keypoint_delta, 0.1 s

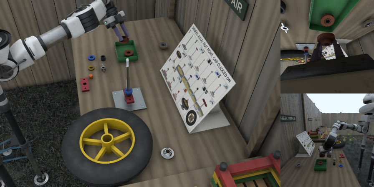R -80 896 1293, 46 76 -45, 69 1 72, 34. Base. Camera 1823, 0 71 70, 100 -1 0

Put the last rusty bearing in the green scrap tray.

R499527539519501523474500474 B500500500
